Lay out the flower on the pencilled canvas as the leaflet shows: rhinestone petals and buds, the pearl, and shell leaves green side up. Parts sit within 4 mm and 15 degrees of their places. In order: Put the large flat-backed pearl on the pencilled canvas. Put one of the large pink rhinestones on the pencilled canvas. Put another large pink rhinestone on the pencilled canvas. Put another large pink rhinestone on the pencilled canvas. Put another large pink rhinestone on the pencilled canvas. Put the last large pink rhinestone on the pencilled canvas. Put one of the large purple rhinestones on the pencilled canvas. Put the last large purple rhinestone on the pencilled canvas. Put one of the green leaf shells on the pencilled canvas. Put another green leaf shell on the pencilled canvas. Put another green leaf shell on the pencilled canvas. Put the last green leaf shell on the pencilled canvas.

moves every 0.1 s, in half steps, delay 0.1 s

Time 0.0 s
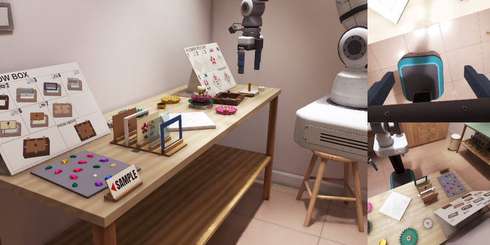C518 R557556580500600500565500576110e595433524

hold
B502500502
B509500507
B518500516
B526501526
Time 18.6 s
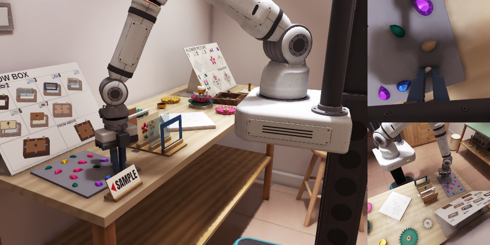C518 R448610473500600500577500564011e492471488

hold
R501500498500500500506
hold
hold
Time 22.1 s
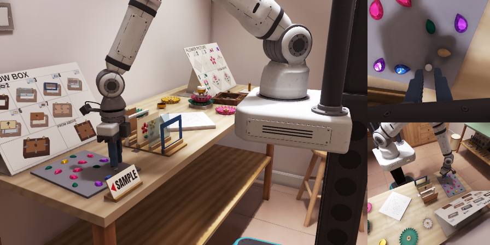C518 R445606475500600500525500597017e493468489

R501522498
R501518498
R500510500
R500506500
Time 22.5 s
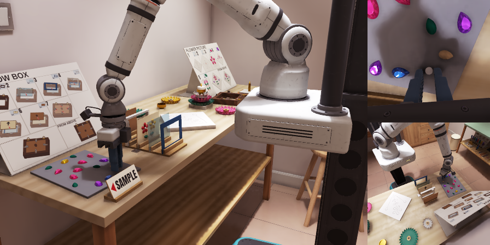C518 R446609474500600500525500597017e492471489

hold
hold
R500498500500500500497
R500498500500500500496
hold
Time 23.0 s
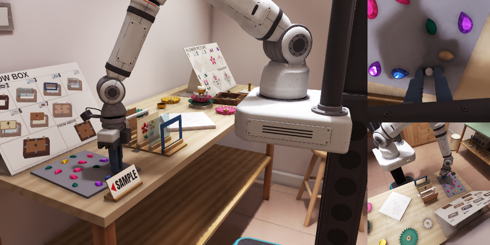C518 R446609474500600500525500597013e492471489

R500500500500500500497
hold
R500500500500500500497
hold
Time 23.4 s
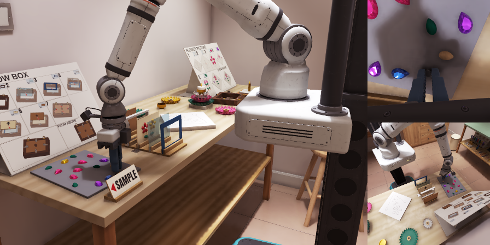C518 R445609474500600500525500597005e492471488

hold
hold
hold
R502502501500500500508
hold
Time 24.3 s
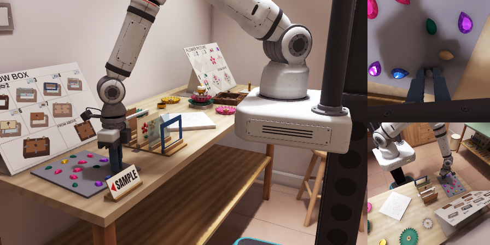C518 R446609474500600500525500597013e491471489

hold
hold
R500500500500500500503
hold
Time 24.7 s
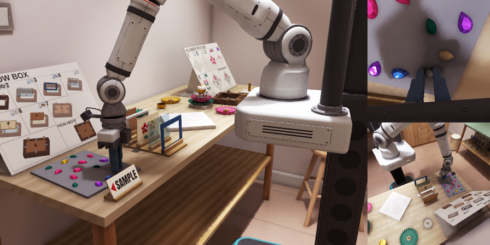C518 R446609474500600500525500597013e491471489

hold
R500502500
R500504500
R498506499
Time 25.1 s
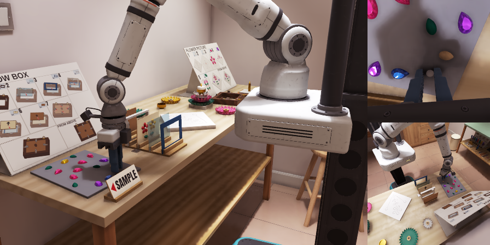C518 R445610474500600500525500597016e491471488

hold
hold
hold
hold
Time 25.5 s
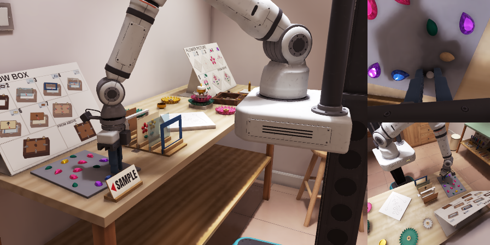C518 R445610474500600500525500597016e491472488

R500498497
R501496496
R499494494
R499494494
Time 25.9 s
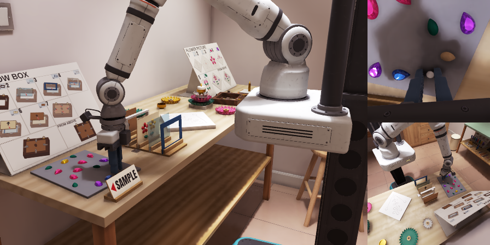C518 R445610474500600500525500597016e491472488

R498494496
R499494494
hold
R499496494
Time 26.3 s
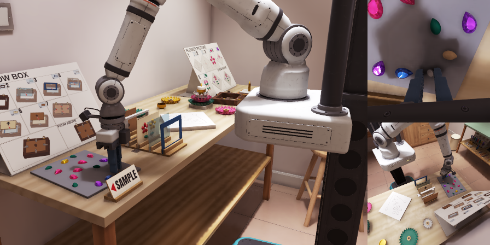C518 R445608473500600500525500597016e492471488

R498496496
R498496496
R500496497
R501498496
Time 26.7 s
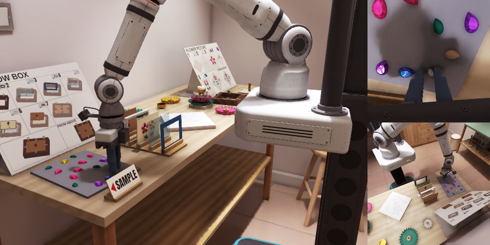C518 R445608472500600500525500597016e492471487

R499498494
R499498494
R499498494
R499500494
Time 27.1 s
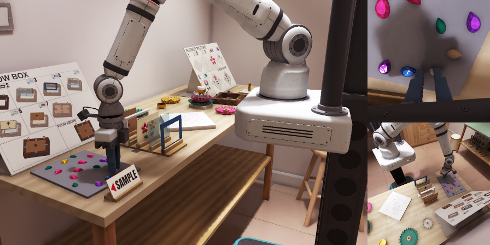C518 R445607471500600500525500597016e492471487

R499500494
R498500496
hold
hold
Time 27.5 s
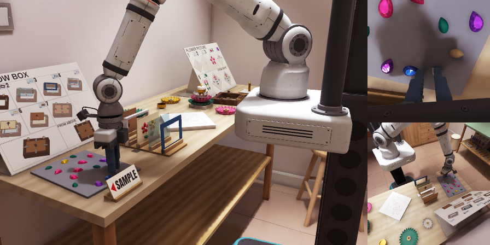C518 R444607470500600500525500597016e492471486

hold
R500500497
hold
R499500494
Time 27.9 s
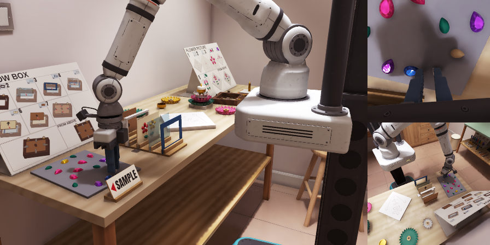C518 R444607470500600500525500597016e492471486

R499502494
R499502494
R500502497
R500500497
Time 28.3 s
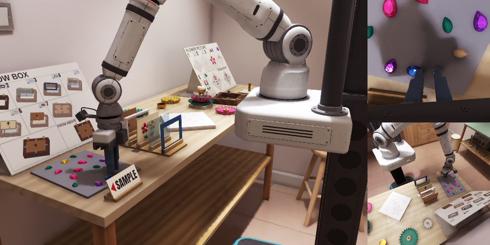C518 R444607469500600500525500597016e492471485

R500500497
R499500494
hold
R500500497
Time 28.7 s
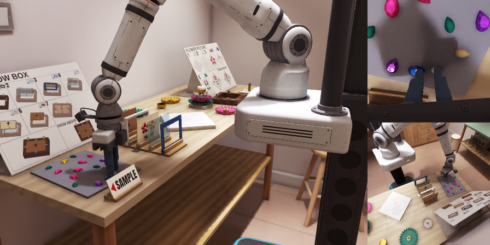C518 R444608468500600500525500597016e492472485

hold
hold
R500492500
R500486500
R500486500500492500500
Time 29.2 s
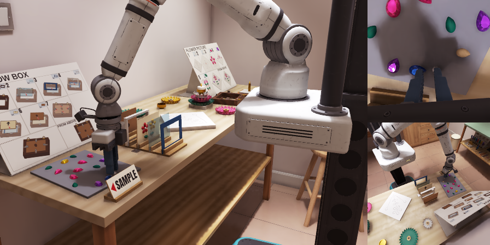C518 R444606468500600500525500597016e493471485

R502492501500482500500
R500496503500470500500
R500496503500464500500
R500496503500460500500
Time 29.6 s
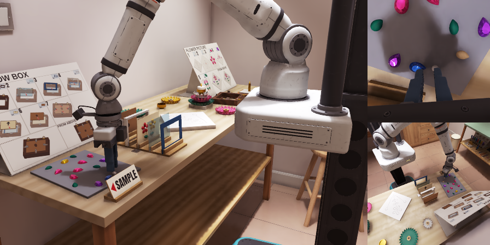C518 R444605468500600500504500600016e493470485

R500496503500460500500
R500496503500460500500
R500494503500462500500
R500494503500462500500
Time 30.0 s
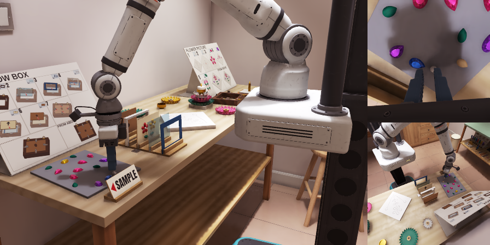C518 R444604469500600500480500598016e494469486

R500496503500460500500
R500496503500460500500
R500496503500460500500
R500494503500462500500
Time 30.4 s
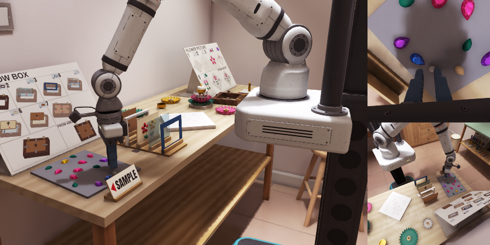C518 R444603469500600500451500587016e494469486

R500496503500460500500
R499496502500460500500
R502496501500460500500
R502494501500462500500
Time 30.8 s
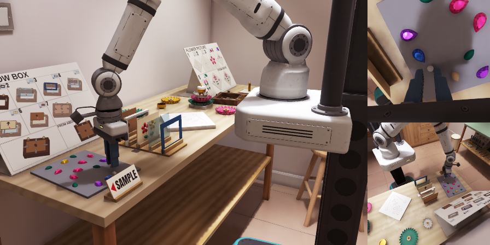C518 R444603470500600501429500571016e494468487

R500496503500462500500
R499496502498468499500
R499498502498474499500
R500498500500486500500
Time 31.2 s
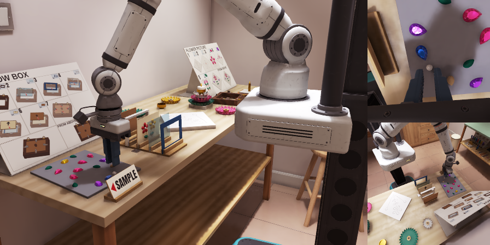C518 R444602470500600500417500556016e494468487

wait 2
R500500500500500500500
hold
R502510501
R503528502
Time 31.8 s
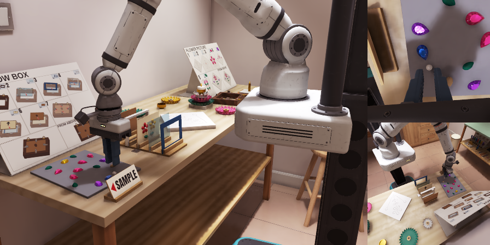C518 R444602470500600500416500553016e494468487

R504540505
R502538504
R500526503
R500516500
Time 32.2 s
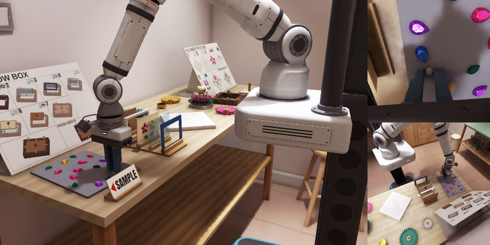C518 R444610471500600500416500554016e491473486

hold
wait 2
R500504500500500500497
hold
hold
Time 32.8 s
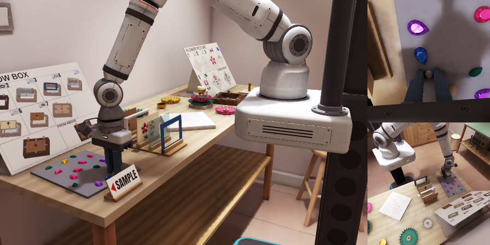C518 R444610471500600500416500554016e491473486

hold
R500504500500500500497
hold
hold
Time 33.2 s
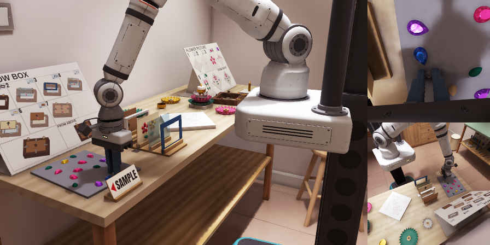C518 R444610471500600500416500554011e491473486

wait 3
R501500498
R501498498
R501492498
R500488500
R500484500
R500484500
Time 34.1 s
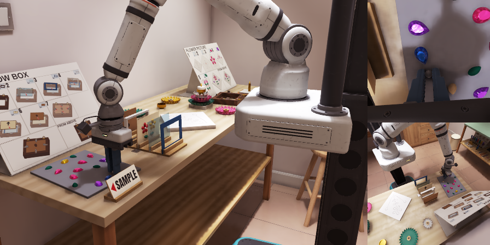C518 R444608471500600500416500554011e492471486

R500486500
hold
hold
hold
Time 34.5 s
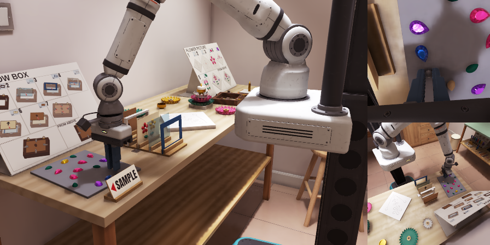C518 R444607471500600500416500554011e493470487

R500482500
R502462501
R502434504500504500500
R508418513500510500500
R513406530500518500500
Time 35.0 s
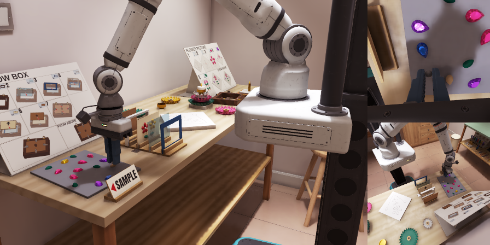C518 R445598471500600500417500555011e498462489

R524408551500522500500
R535426574500522500500
R544448588500522500500
R548472599501522498500
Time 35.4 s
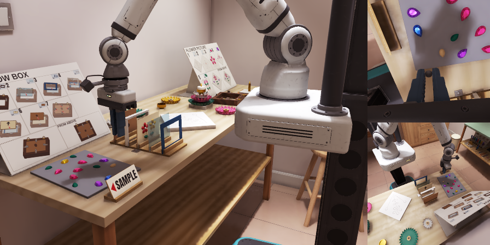C518 R450581482499600500425499566011e508449498

R550488603501524498500
R552498604501524498500
R552498604500522500500
R552498604500522500500
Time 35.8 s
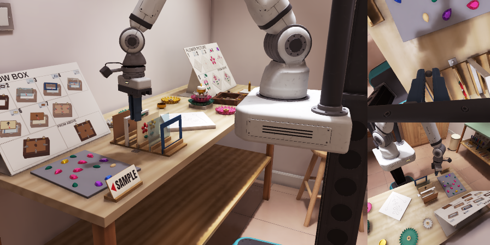C518 R461579505500600500438500579011e514443509

R552500604501522498500
R552500604501522498500
R549500604501522498500
R551500606500524500500
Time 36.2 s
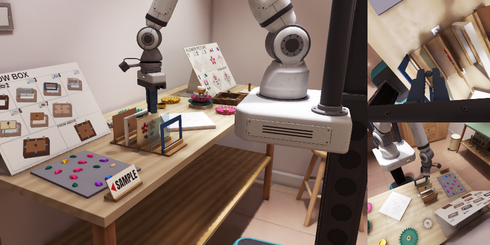C518 R472579526500600500451500587011e519440521

R552500604501524498500
R552498604503522500500
R552500604503522500500
R551500606500522500500
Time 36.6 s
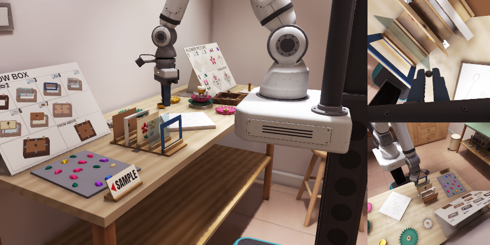C518 R481579544500600500464500593011e524438532

R549500604500524500500
R548500606503522500500
R551500606503522500500
R549500607501522498500
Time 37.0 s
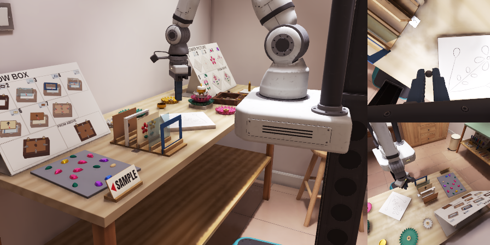C518 R493579567500600500481500598011e529438543

R549500604501524498500
R547500598501522498500
R541500588503522500500
R533500570502520501500
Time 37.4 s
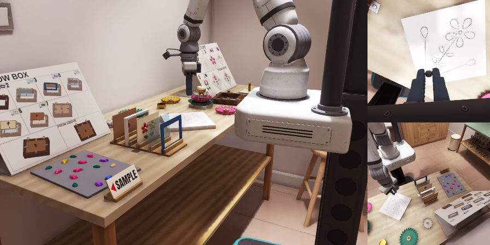C518 R501579585500600499495501600011e535440553

R523500552500516500500
R512500527
R504500511501502498500
hold
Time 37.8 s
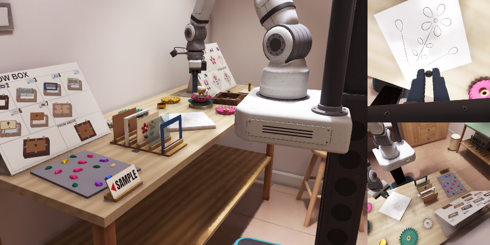C518 R506579594500600499504501600011e537441557

hold
hold
R486514505
R471528508
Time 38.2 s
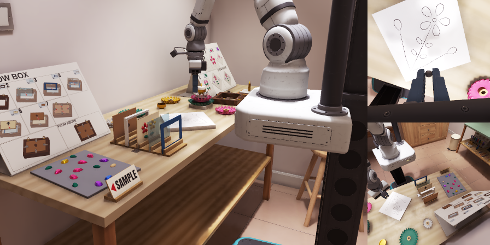C518 R504580594500600500504500600011e536441557

R455550514
R442562517
R436570519
R436568519
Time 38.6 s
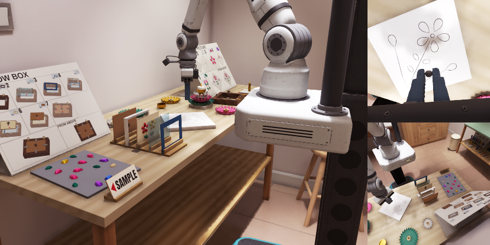C518 R493593598500600500504500600011e525451564

R448556516
R462542511
R479522504
hold
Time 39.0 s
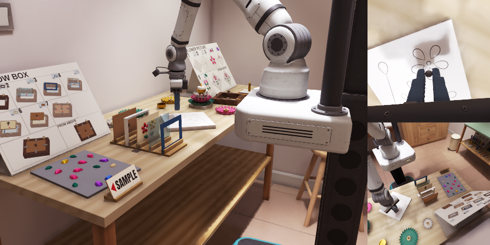C518 R486600600500600500504500600011e517460568

hold
R502498501
hold
hold
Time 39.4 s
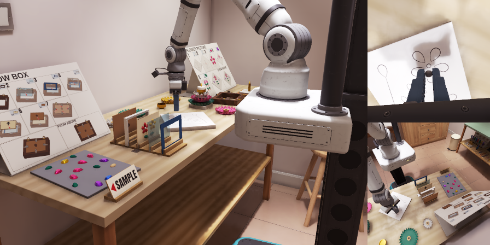C518 R486600600500600500504500600011e517460568

R500516500
R500532500
R500538500
R500530500
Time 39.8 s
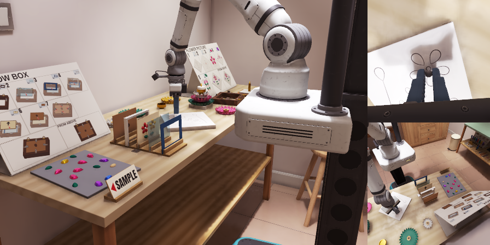C518 R486606600500600500504500600011e515463570

R500518500
R500512500500500500505
hold
hold
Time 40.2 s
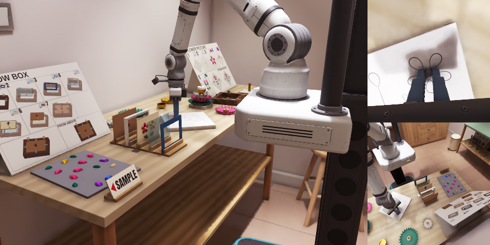C518 R486608600500600500504500600011e514465571

hold
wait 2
R500480500
R498460499500502500507
R496432495500504500500
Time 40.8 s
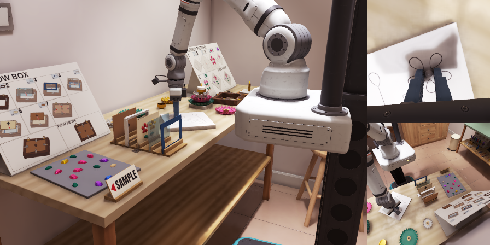C518 R486606600500600500504500600016e516463570

R492416487500508500500
R477404470500514500500
R466408449500518500500
R450428427500520500500
